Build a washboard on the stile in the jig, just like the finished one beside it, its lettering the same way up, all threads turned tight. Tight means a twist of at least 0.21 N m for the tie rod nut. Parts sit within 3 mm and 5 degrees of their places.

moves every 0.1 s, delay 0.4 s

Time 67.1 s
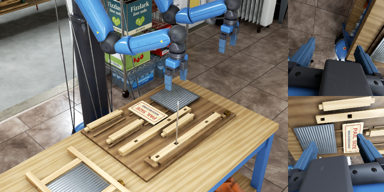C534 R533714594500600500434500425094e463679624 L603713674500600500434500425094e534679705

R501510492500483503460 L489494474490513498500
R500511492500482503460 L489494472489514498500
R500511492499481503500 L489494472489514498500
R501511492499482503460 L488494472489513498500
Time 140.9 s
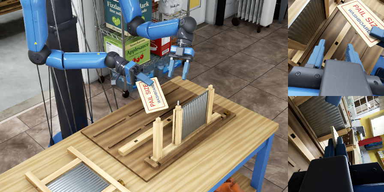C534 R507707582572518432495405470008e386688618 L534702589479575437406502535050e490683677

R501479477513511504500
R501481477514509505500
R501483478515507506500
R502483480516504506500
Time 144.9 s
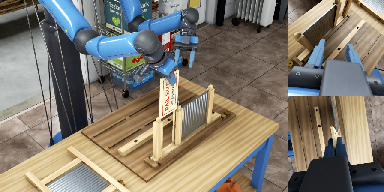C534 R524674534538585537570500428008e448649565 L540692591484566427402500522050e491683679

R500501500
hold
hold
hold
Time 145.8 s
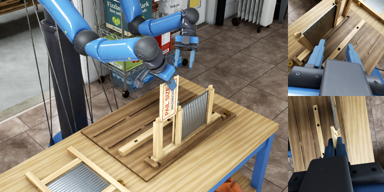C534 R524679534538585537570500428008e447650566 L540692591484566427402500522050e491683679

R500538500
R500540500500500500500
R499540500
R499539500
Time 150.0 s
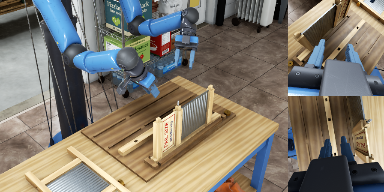C534 R508696550538584537570500429024e432672581 L540692591484566427402500522050e491683679

R500500501 B506519472
B510530457
B511534452
B510529459
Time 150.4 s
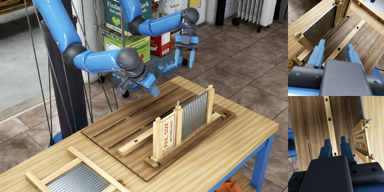C534 R508696550538584538570500429024e432672581 L540692591484566427402500522050e491683679

B506518475
hold
hold
hold
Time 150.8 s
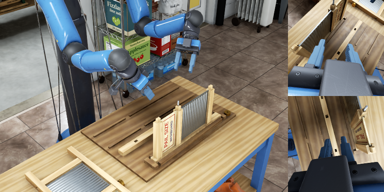C534 R503696546542584533561500421024e432672585 L539692582475567429406500533050e502683676

hold
hold
hold
hold
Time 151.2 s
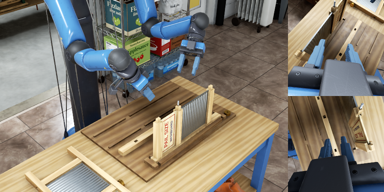C534 R503696545543585531558500418024e432672587 L541692580472566431407500537050e506683675

hold
hold
hold
R500501500 L500501500
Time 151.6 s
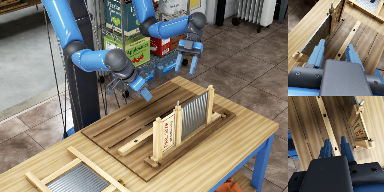C534 R502696544544584531558500418024e432672587 L540692579472566431407500537050e506683674

R501507501e500507500 L501507501e500507500
R501514501e500515500 L501515501e500515500
R500521500e500520500 L500521500e500520500
R500525499e499521501 L500525499e499521501
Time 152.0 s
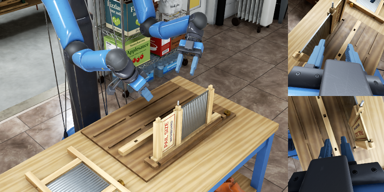C534 R502696544544584531558500418024e432672587 L540692579472567431407500537050e506683674

R499524500e499521501 L499524500e499521501
R500520500e500520500 L499519500e500520500
R500519500e500520500 L500518500e500520500
R500518501e500520500 L501519500e500520500
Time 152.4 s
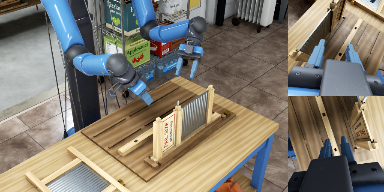C534 R503702544543585531558500418024e432677587 L540698580472566431407500537050e506689675

R500519501e500520500 L501519501e500520500
R500519500e500520500 L500519500e500520500
R500515500e501519499 L499515500e501520499
R500507500e501513498 L499508500e502514498
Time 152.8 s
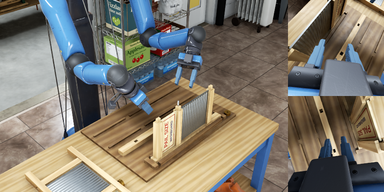C534 R502712544544584531558500418024e432686587 L540708579472566431407500537050e505698675

hold
hold
hold
hold
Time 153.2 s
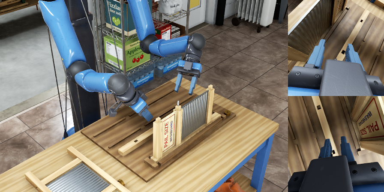C534 R502720544544584531558500418024e432695587 L540716580472566431407500537050e506707675

L501501501
R500501501501503501500 L506503503501498501500
R501502502501506501500 L511506507502495503497
R503503503502510502500 L520511511503491505500
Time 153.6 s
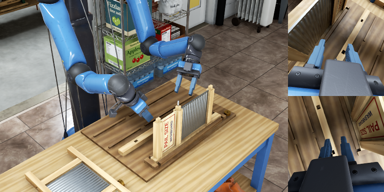C534 R503721544544584531558500418024e432697587 L540717579472566431407500537050e506708674

R504504504503515503500 L527516514505488506500
R504505505504517503500 L530516514506486506500
R504505505504518503532 L529514512507484507500
R504505505504518503500 L526513509507484507500
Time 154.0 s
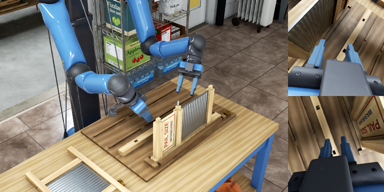C534 R503721545544585530554502416024e432697588 L542718581473567431406498534050e506708675

R504505505504518503500 L524512507507484506500
R503505505504518503500 L522510506507484506500
R503505505504518503500 L520509505507484505500
R503505505504518504500 L519509505508484505500
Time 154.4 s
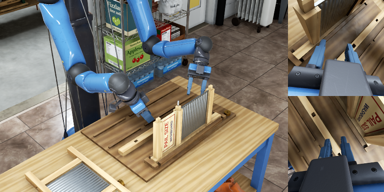C534 R505723547547585523531509405024e430700592 L555725587481571432402485512047e509708677

R504505505504517504500 L518509504507484506500
R504506505504517503500 L517508503507484505500
R503506505504518503500 L516507503507484505500
R502505505504518503500 L514507503507484505500
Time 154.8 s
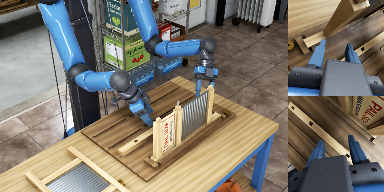C534 R506726549548586515503516401056e429703597 L565730589490576436404476486047e511707676

R503505505504518503500 L513507503507484505500
R503505506504518504500 L513506503507484505500
R503505506504518504500 L513506503507484505500
R503505505504518503500 L512506502507484505500
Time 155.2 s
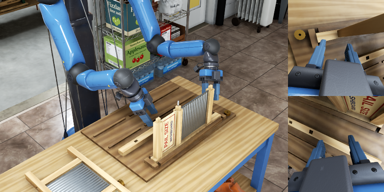C534 R508728551547588509479521405056e429704601 L572733591498582443411472463047e514705673

R503505505504518503500 L511506502507484505500
R502505505504518503500 L510505502507484504500
R502505505504518503500 L509506503507483504500
R503505506504517504500 L509505502506483504500
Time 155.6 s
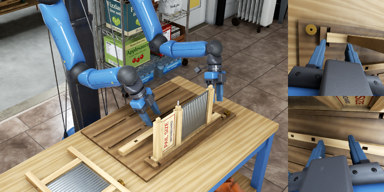C534 R509731553543591501448525418056e429705604 L579737592504588453428470437047e517703670

R503505506504517504500 L509505502506484505500
R502505506504518503500 L509505502506484505500
R502506506504518503500 L508505502507484505500
R502506506504518503500 L508504502507484504500
